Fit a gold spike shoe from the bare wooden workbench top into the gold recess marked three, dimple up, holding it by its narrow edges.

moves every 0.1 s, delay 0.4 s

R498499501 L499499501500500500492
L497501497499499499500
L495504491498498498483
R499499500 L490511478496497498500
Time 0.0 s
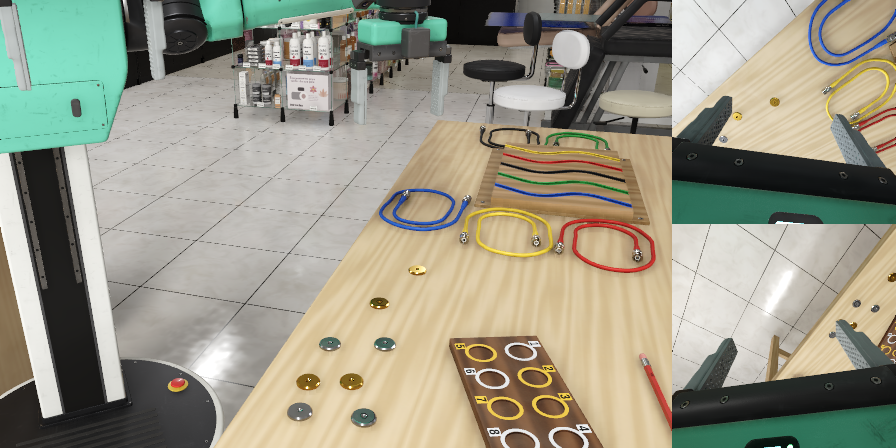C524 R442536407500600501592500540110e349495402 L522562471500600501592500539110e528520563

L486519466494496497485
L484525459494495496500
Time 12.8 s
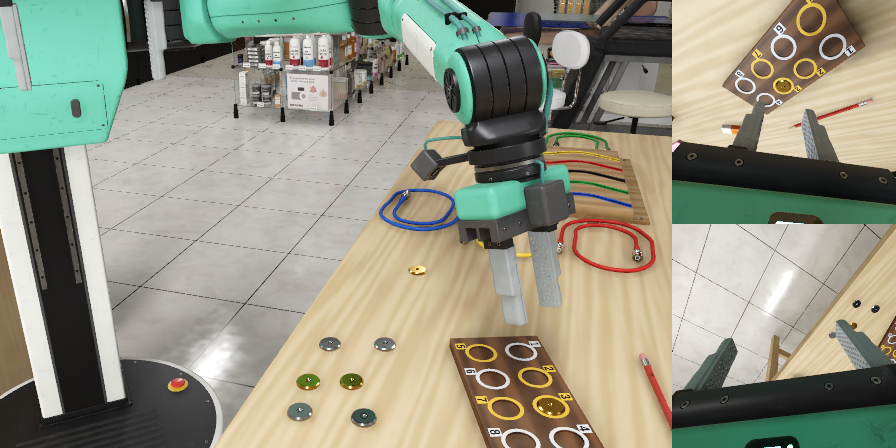C524 R442536408500600501592500540110e349495402 L545587382519595474580500559042e516521487

hold
hold
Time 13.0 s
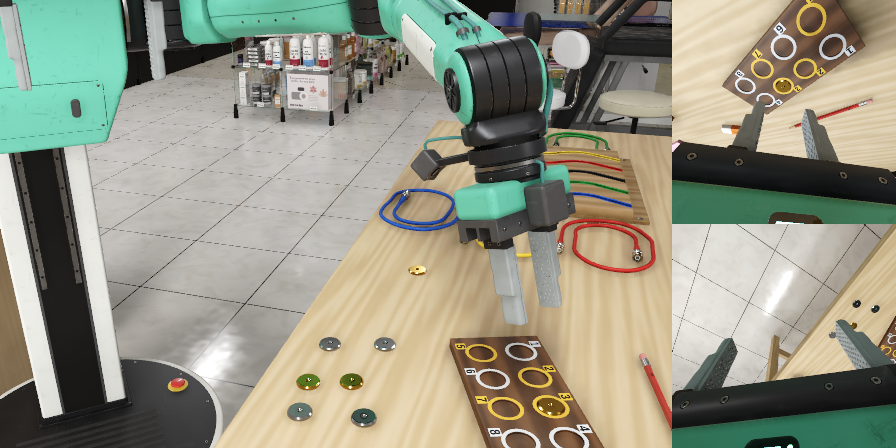C524 R442536407500600501592500540110e349495402 L545587382519595474580500559042e516521487

hold
hold
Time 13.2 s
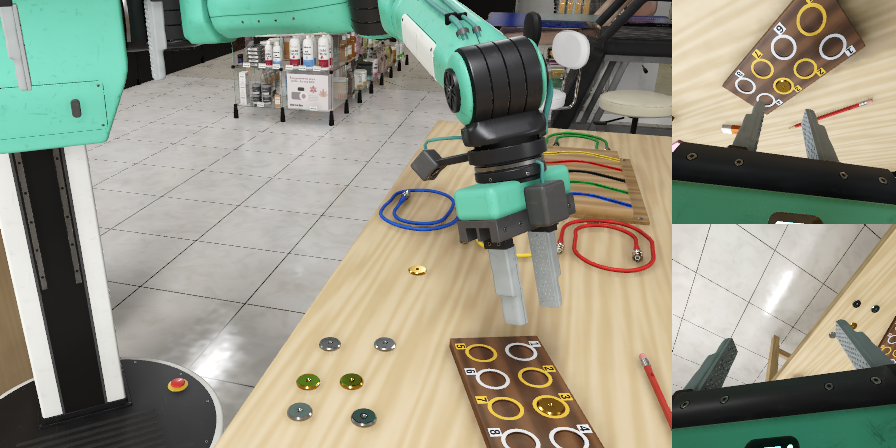C524 R442536407500600501592500540110e349495402 L545587382519595474580500559042e516521487

done
